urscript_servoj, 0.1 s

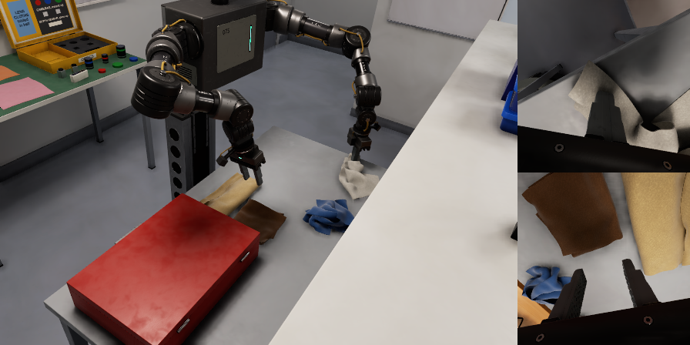R joints 98 52 -118 127 -54 -14 -108, 438 -273 142, 17 22 -96, -99 6 -16, 47. L joints 86 21 -125 73 -54 6 18, 580 250 18, 0 0 -100, 80 -60 0, 0. Torso joints 795. Base. Camera 1027 -1113 941, -45 66 -60, 80 60 7
servoj([1.7141, 0.9079, -2.0651, 2.2157, -0.9430, -0.2410, -1.8919]) # right
rq_move(147) # right
servoj([1.4964, 0.3698, -2.1759, 1.2792, -0.9449, 0.0991, 0.3168]) # left
rq_move(255) # left
set_torso([0.795])
set_base([0.000, 0.000, 0.0000])

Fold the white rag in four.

servoj([1.7146, 0.9060, -2.0649, 2.2149, -0.9439, -0.2405, -1.8903]) # right
servoj([1.4983, 0.4188, -2.1778, 1.3336, -0.9376, 0.0715, 0.3130]) # left
rq_move(254) # left
set_base([0.000, 0.000, 0.0001])
